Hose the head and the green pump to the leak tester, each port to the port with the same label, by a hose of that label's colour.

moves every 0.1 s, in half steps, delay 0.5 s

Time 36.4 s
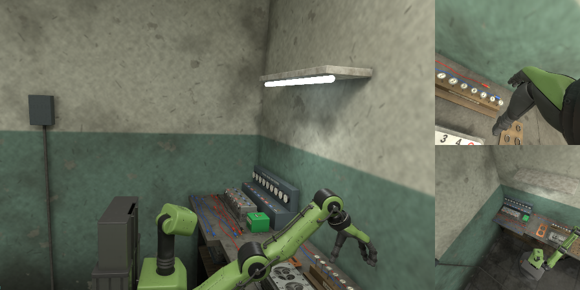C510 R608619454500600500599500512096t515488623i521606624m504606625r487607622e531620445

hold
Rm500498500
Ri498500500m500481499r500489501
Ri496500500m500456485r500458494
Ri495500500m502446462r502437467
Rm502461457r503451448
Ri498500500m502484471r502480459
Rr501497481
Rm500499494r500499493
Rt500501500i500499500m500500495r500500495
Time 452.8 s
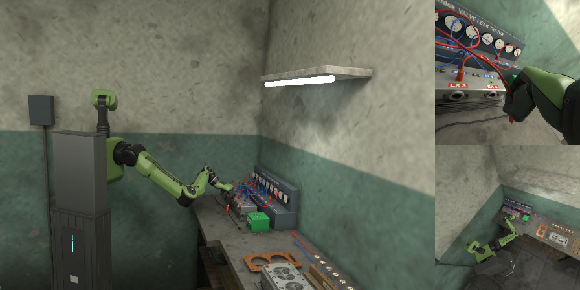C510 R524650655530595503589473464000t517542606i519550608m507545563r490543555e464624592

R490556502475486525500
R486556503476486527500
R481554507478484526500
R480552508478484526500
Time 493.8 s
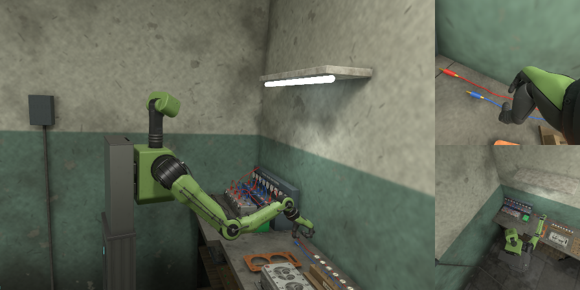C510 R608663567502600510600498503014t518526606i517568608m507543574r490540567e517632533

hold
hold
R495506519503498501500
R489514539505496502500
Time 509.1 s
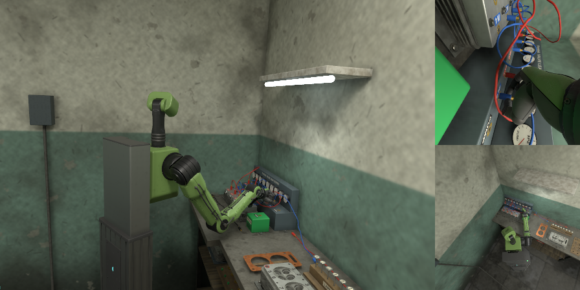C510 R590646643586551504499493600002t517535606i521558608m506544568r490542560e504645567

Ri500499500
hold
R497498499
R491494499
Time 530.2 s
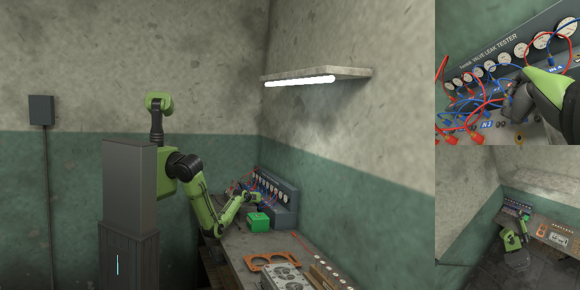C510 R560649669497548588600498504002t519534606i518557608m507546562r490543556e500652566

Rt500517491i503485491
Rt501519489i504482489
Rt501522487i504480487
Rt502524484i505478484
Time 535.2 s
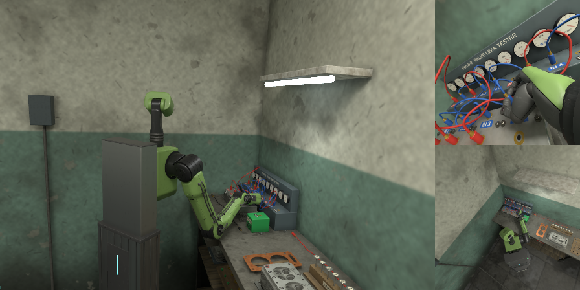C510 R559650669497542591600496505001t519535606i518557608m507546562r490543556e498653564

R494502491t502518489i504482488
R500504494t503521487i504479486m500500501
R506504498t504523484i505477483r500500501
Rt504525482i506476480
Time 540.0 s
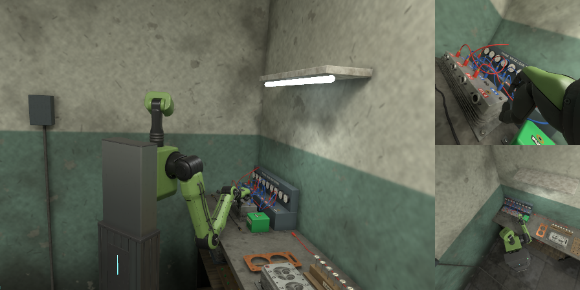C510 R542646642533585541549447569014t517526606i517568607m507544574r490540566e491657548

R519504548463470455500
R522504549463470455500
R529508551463470455500
R534512549463472456500
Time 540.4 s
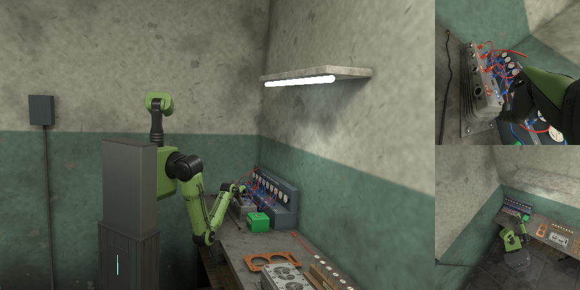C510 R544646649553580528518457589014t517526606i517568607m507544574r490540566e489657559

R536516537473480465500
R531518524483488479500
R520512512491494488500
R508504503
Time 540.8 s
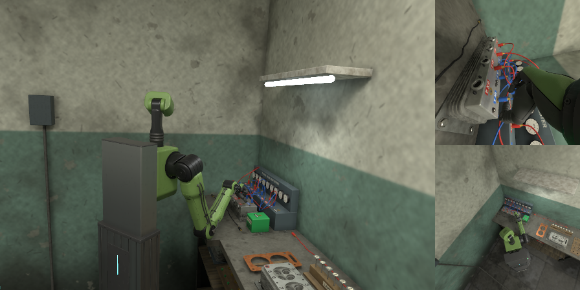C510 R550647659572566522488481597014t517526606i517568607m507544574r490540566e490654570

hold
R500500500
hold
hold
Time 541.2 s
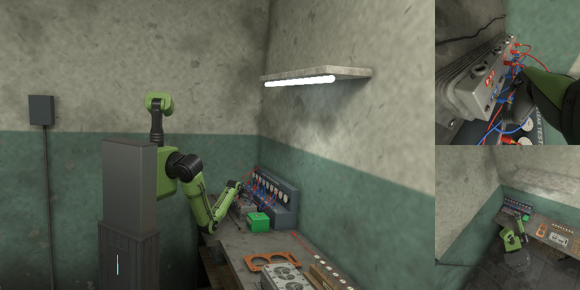C510 R557650664581556520476499597014t517526606i517568607m507544574r490540566e493651575

R507500502
R512502504499502498500
R515504505
R512504504
R510502503
hold
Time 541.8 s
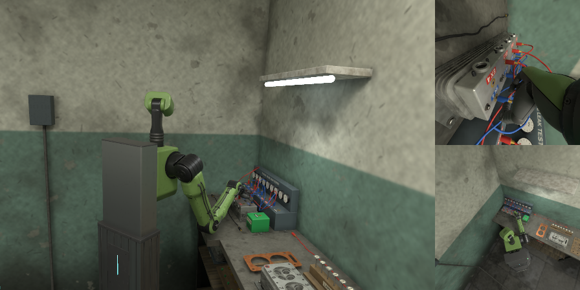C510 R557650665581555521476499597014t517526606i517568607m507544574r490540566e493651575

R503500501
hold
Rt500504500i500495500
hold
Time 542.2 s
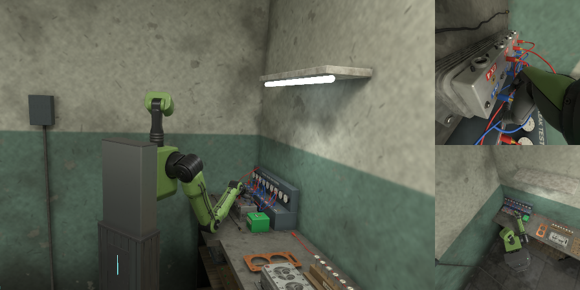C510 R560650665581555520477500597014t517526606i517568607m507544574r490540566e495650576

R500500500t500504500i500495500
Ri500495500
Ri500495500
Rt500502500i500495500
Rt500503500i501495500
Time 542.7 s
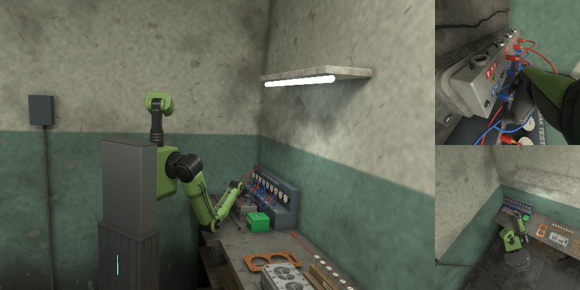C510 R561650666582555519477500597011t517528606i517565608m507544574r490540566e495650576

Rt500503500i500500499
Rt501504498i501494497r500500499
Rt502516491i503484490m500500498r500500497
Rt504524484i506476483m500500497
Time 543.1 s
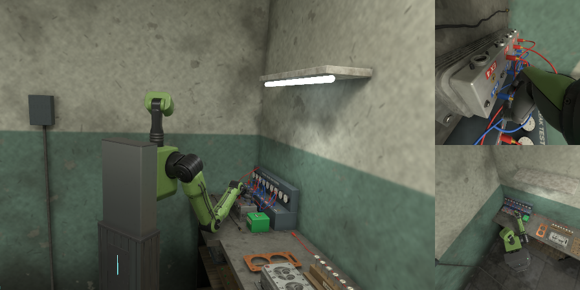C510 R561650666582555519477500597005t517532606i518560608m507544574r490540566e495650576

Rt504527481i506475480m500500497r500500497
Rm500500497r500500497
Ri506474480m500500497r500500497
Rm500500497r500500497
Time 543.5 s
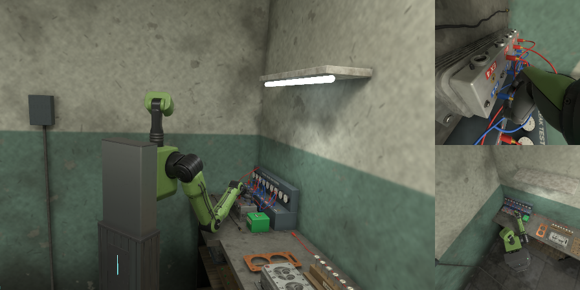C510 R561650666582555519477500597002t518534606i518558608m507544574r490540566e495650576

Rt504526481m500500497r500501497
hold
Ri507473478m500500497r500501498
R499502498
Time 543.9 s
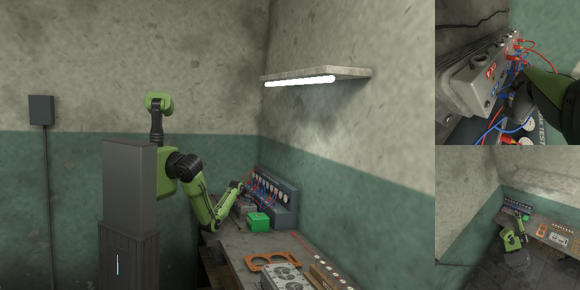C510 R561650666582555519477500597000t518536606i518558608m507544570r490540561e495650576

R497506499
R499510498504502500500m500501498r500501499
R499516496507502502500
R500522496510504503500
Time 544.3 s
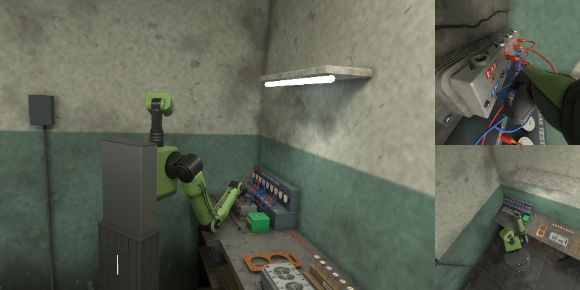C510 R560650665582555519477500597000t518536606i518558608m507544566r490541558e495650576

R500528496510504504500
R503532497510504504500
R503536497508504503500
R505538496506502504500
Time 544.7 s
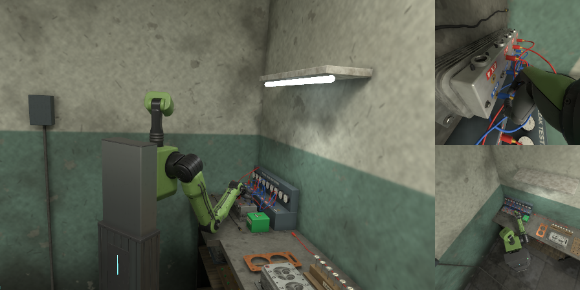C510 R560651665582554521478496597000t517536606i518558608m507545563r490542557e494651574

R502534495508502503500
R500534494510502504500
R500534494509502505500
R500534494
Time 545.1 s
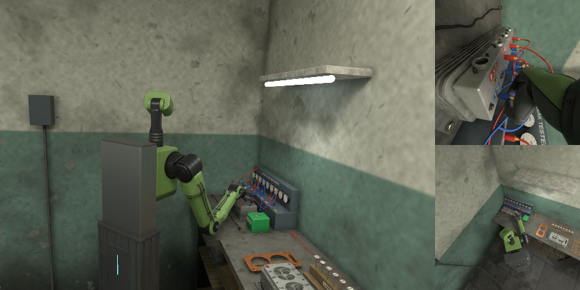C510 R560652665582553524480487597000t515537605i518558608m507545563r490543556e493652572

R501534497492500501500
R506534500480498499500
R506534500480498499500
R504534499490500502500
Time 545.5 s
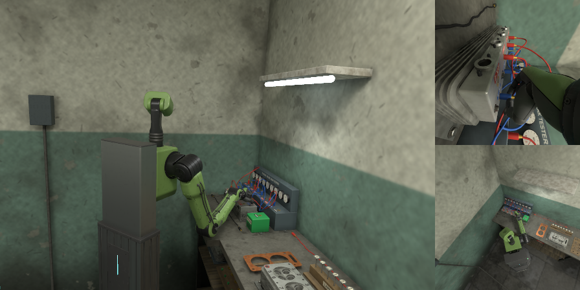C510 R560653665581551527482478596000t513538605i518559608m507545563r490543556e493653569

R503534497497500503500
hold
hold
R502522499486498501500
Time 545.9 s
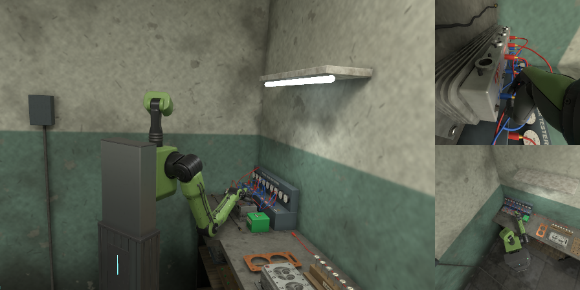C510 R561653665582552525481484597000t513538604i518559607m507545563r490543556e493653571

R500512500478496498500
R499504503475494497500
R499498503478494498500
R498494501
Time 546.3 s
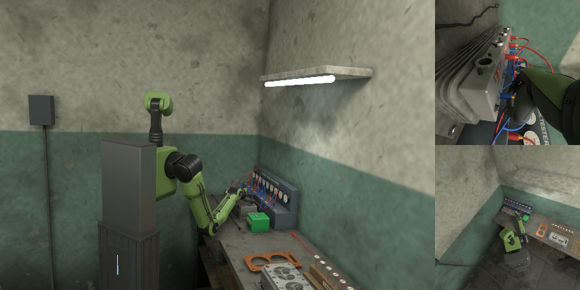C510 R561653665582552525481483597000t513538604i518559607m507545563r490543556e493653570

R498494501
R499494498497500499500
hold
hold
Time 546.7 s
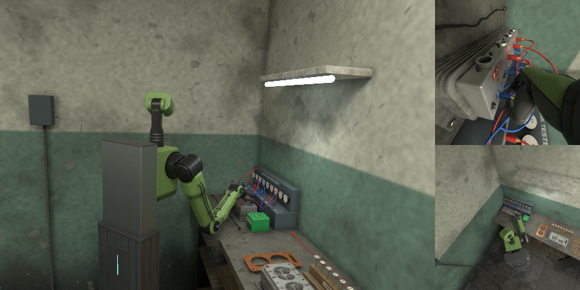C510 R560652665582554520477497597000t515537605i518559607m507545563r490543556e494651574

hold
Rt504522484i506474482m500500501
Rt503512494i503486492m500499505r500499504
Rt501495500i500502499m500498508r500498508
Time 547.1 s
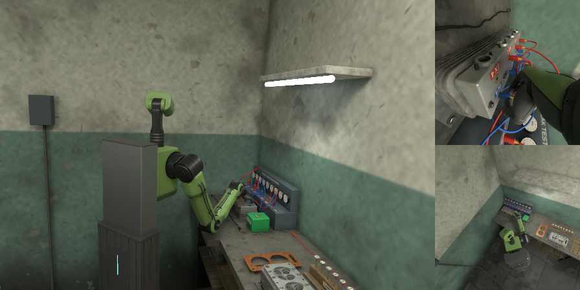C510 R560652665581555519477500597000t517537605i518559608m507545563r490543556e495651575

Rt500490502i499509500m499499508r500498508
R498498501t500489502i499510500m499500508r500499505
Rt499492501i499509500m499501507
Rt500498500i500502500m500501503r500500501
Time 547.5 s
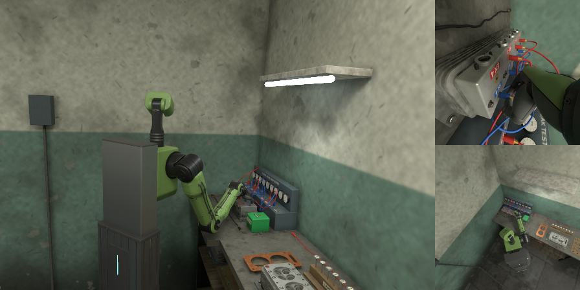C510 R561652665582554519477500597000t517537606i518559608m507544564r490542557e495651575

R500502500500500500500t500501499i500499500m500501500
R496500500m500500498
R490496497
R480488497501498502500
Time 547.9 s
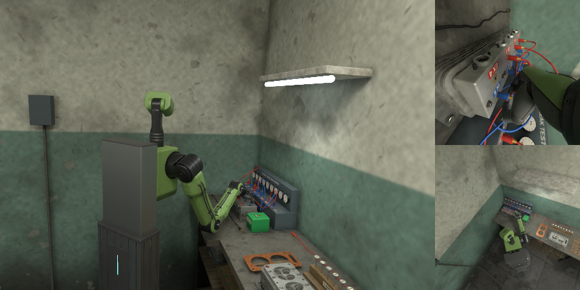C510 R560651665582554520477500597015t517525607i517569608m506543575r490540565e495650575

R470478495504500505500
R463466489507500508500t499497500i499503500
R463454482508502510500
R461444462511508517500i500502500
R458442431519518527500t500499500
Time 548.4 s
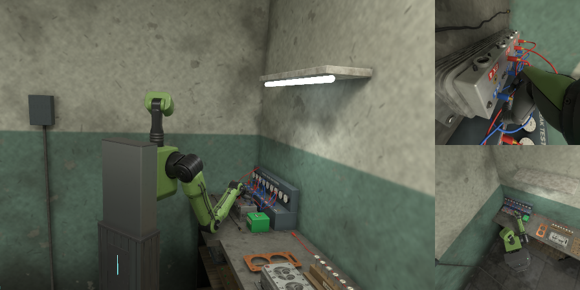C510 R559651665581555520476500597014t517526606i517568608m506543574r490540566e493651575

R472438429527528537500
R506428465531534541500
R533438498528532538500
R543470506517526528500
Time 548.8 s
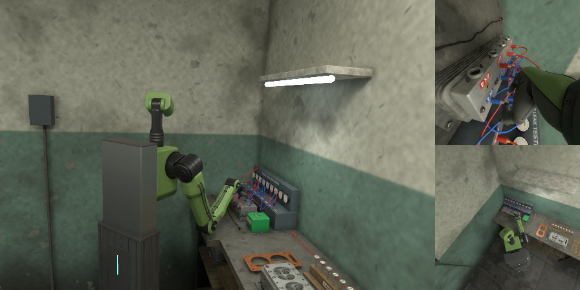C510 R552643662578558522477494597018t517524606i517571608m506543574r490540566e490652575

R535494501508518516500
R518498497505508507500
hold
hold
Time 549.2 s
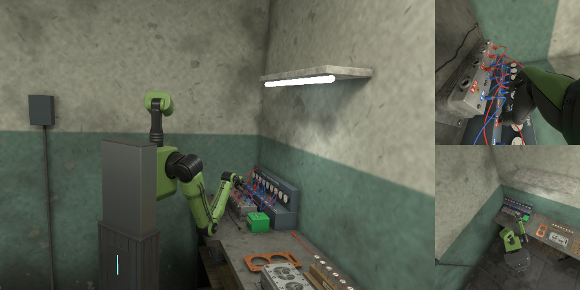C510 R548630652566572521500472596018t517523606i517571608m506543574r490540566e497650574

hold
hold
hold
hold
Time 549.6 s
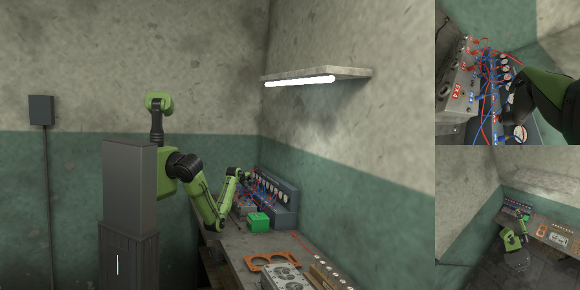C510 R553628653560578519514466593018t517523606i517571608m506543574r490540566e501649574

R500502500
hold
hold
hold
B500500496
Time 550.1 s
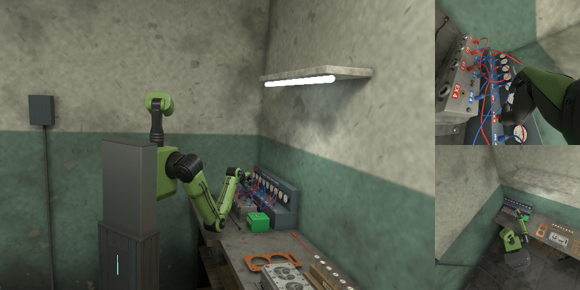C510 R553628653560578519513466593018t517523606i517571608m506543574r490540566e501649574

B500500486
B500500471
R503500497 B500500455
R503498497500500500500 B500500441
R501500497 B500500432
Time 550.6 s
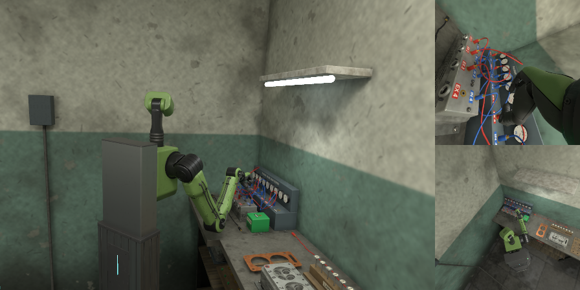C510 R554629652560578519514466593018t517523606i517571608m506543574r490540566e501649573

R499500498 B500500426
R499500498 B500500424
R499498498500500500500 B500500424
B500500430
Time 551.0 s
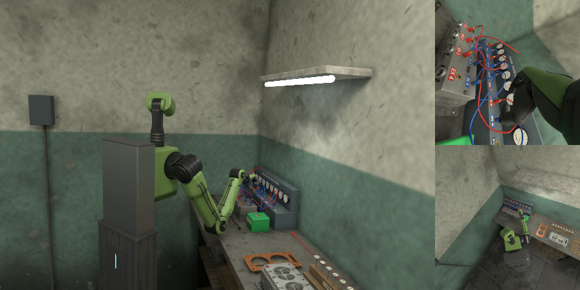C510 R564629637562578512524467591018t517523606i517571608m506543574r490540566e503649564

B500500438
R501500502 B500500449
B500500463
R501500502 B500500479
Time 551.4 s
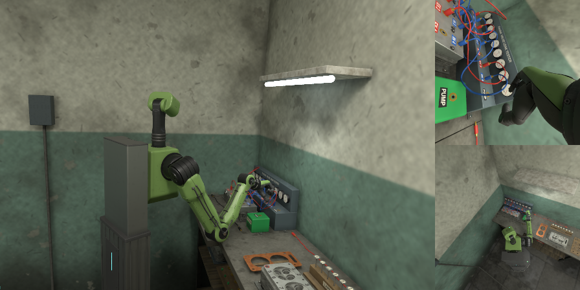C510 R579629605563578498543467584018t517523606i517571608m506543574r490540566e504649547

R499500503
R500500504
hold
hold
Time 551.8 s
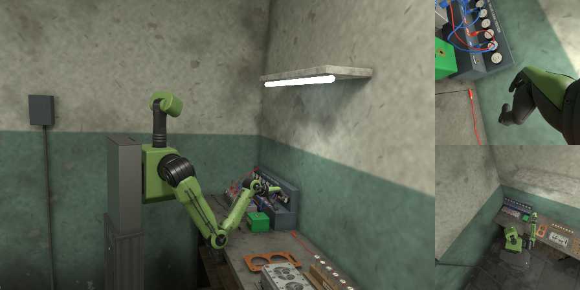C510 R585629581562578489555467576018t517523606i517571608m506543574r490540566e502649535

hold
R512510504506506510500
R524522508513514521500
R530546512521522531500
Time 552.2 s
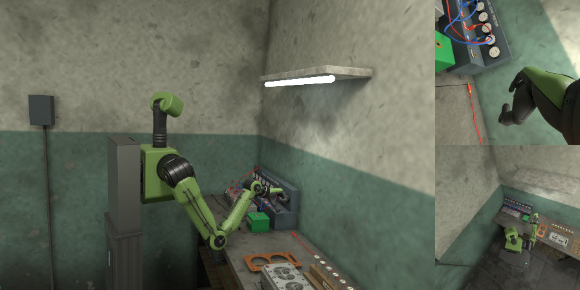C510 R586629579562578488556467576018t517523606i517571608m506543574r490540566e502649535

R527570513525528537500
R520588513527532541500
R516594513527534541500
R517590515528536538500
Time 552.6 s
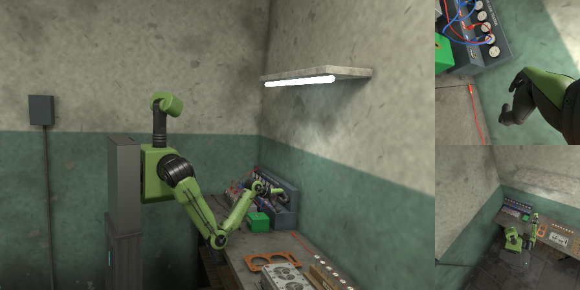C510 R588631580556582489562468572018t517523606i517571608m506543574r490540566e504647536

R526578518529538536500
R544556524530542531500
R560536526530544527500
R576524530532544522500
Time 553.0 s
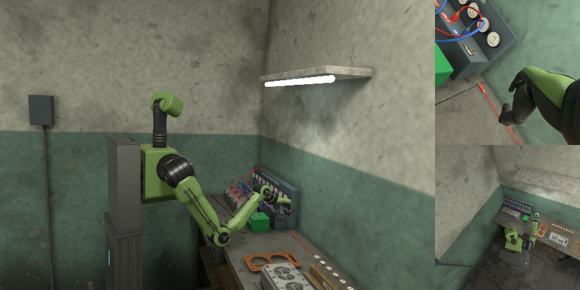C510 R591648583529596497583477551018t517523606i517571608m506543574r490540566e506646537

R582524528531542518500
R559530518521528511500
R528534506510514504500
R508526499
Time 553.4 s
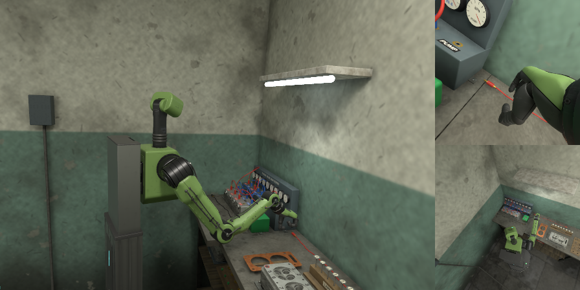C510 R599661588507599512597490521018t517523606i517571608m506543574r490540566e512641541

hold
R501502497
hold
hold
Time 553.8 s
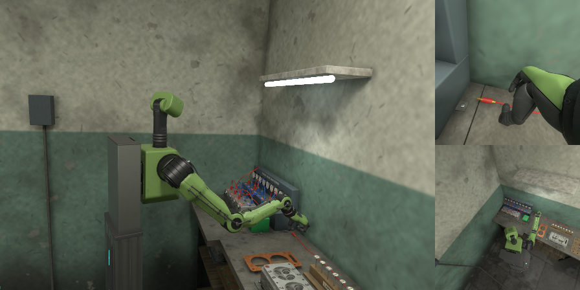C510 R610667593502596526600498499018t517523606i517571608m506543574r490540566e520632546

hold
R495508519503498501500t500498500i500501500
R491518536503496503500
R487532544505494502500
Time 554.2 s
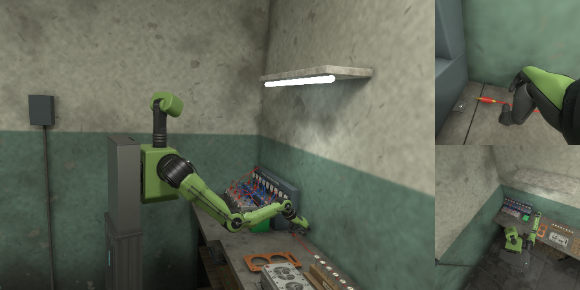C510 R611668593502596527600498499018t517523606i517571608m506543574r490540566e520633546

R489542539504496500500
R492538524503498501500
R497522510
R499510503500500500500
R498506501
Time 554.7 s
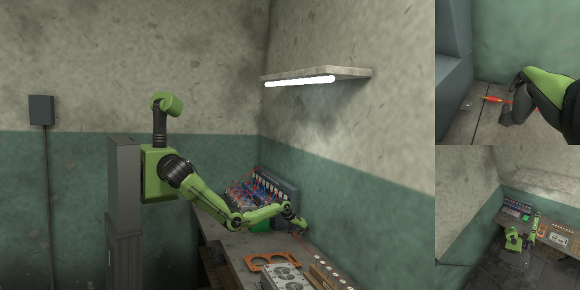C510 R609672598501596529600499501021t517522606i517572608m506543574r490540566e519632549

hold
hold
Rt500505500i500495500
hold
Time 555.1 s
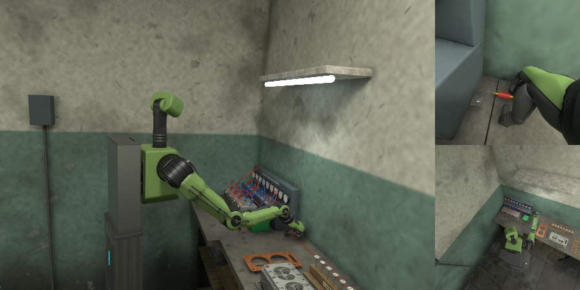C510 R608677602500595530600500503021t517522606i517572608m506543574r490540566e519632550

Ri500495500
Ri501495500
Rt501502500i501495500
Rt501502500i501495500
Rt500503500i500495500
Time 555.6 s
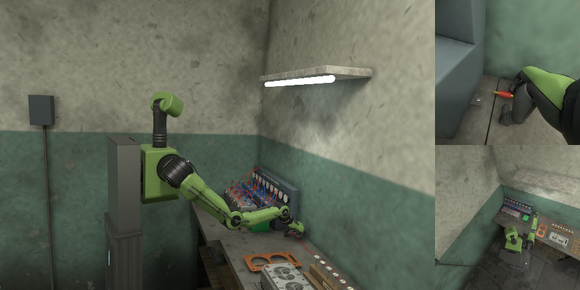C510 R608678602499595530600500503015t517525606i517568608m506543574r490540566e519632550

Rt500504500i500495500
Rt500504500i500495500
Rt500504500i501494500
Rt500503498i501495497
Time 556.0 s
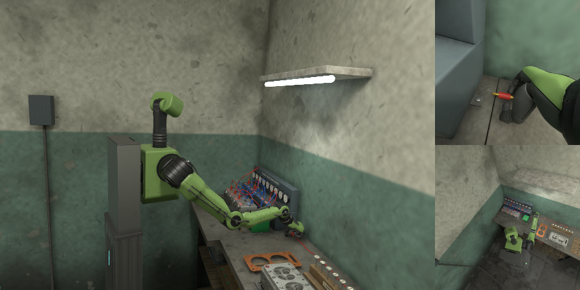C510 R608678602499595530600500503010t518528606i518562608m506543574r490540566e519632550

Rt502513493i503487491m500500498r500500498
R500502500t503522486i505480484m500500497r500500497
Rt503524485i505479484m500500497r500500497
Rt502525484i505477484m500500497r500500497
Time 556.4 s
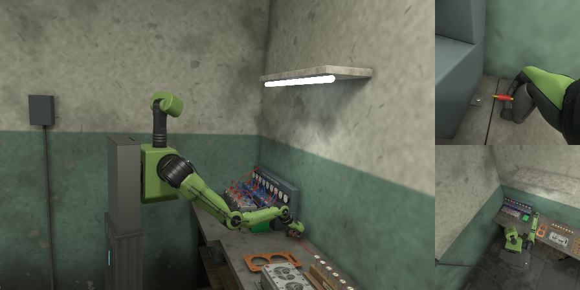C510 R608678602500595530600500503004t517532607i518558609m506543574r490540566e519632550

Rt502524484m500500497r500500497
Rm500500497r500500497
Ri505477482m500500497r500501497
hold
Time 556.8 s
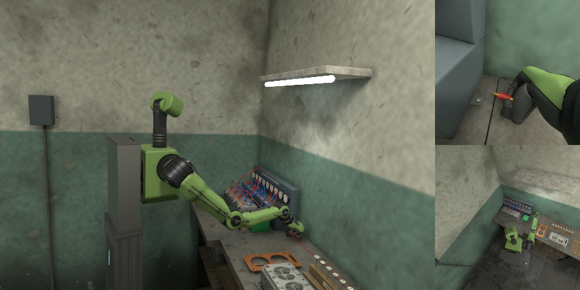C510 R608678602499595530600500503001t519534606i519556607m506543571r490540563e519632550

R500496500m500500497r500501497
R500488500
R495474498498498501500
R487456490494498502500m500501499r500501499
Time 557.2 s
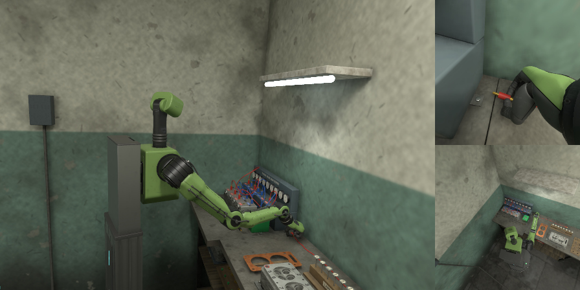C510 R608678602499595530600500503000t518534606i519556608m506543567r490541559e519632550

R464450475489492504500
R433458456481486505500
R410462445475478503500
R402452448476472499500
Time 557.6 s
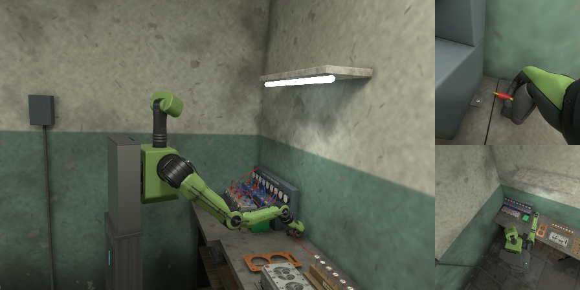C510 R608675601499596530600500503000t518535606i519556608m506543564r490542556e519632550

R410430463479468489500
R425410480484466481500
R445390492491466471500
R461382500495470465500
